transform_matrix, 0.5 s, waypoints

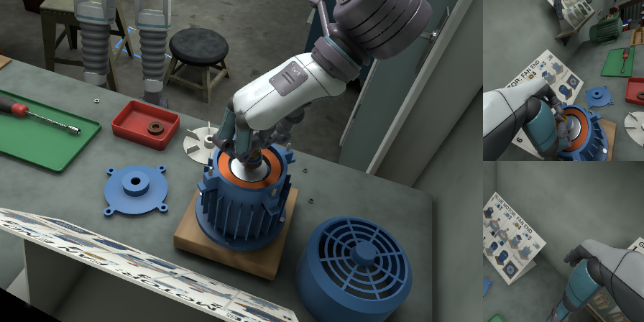R 682 -70 365, 0 0 -100, 100 0 0, 119, tips 21 -14 152, 30 130 154, 6 130 155. L 691 381 198, -6 -4 -100, -54 84 0, 7, tips 24 -38 133, 26 -75 136, 9 -55 85. Base. Camera 1102 328 621, -68 6 -73, -4 99 12
right matrix: 0.000 1.000 0.000 0.682 1.000 0.000 0.000 -0.070 0.000 0.000 -1.000 0.365; gripper: 0.119; thumb: 0.021 -0.014 0.152; index: 0.030 0.130 0.154; middle: 0.006 0.130 0.155
left matrix: -0.837 -0.544 -0.065 0.691 -0.542 0.839 -0.043 0.381 0.078 -0.001 -0.997 0.198; gripper: 0.007; thumb: 0.024 -0.038 0.133; index: 0.026 -0.075 0.136; middle: 0.009 -0.055 0.085
base: 0.000 0.000 0.000

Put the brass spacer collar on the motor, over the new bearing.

right matrix: 0.000 1.000 0.000 0.682 1.000 0.000 0.000 -0.070 0.000 0.000 -1.000 0.364
left matrix: -0.837 -0.544 -0.064 0.691 -0.542 0.839 -0.042 0.381 0.076 -0.001 -0.997 0.188; gripper: 0.010; thumb: 0.023 -0.035 0.133; index: 0.026 -0.077 0.136; middle: 0.009 -0.055 0.084
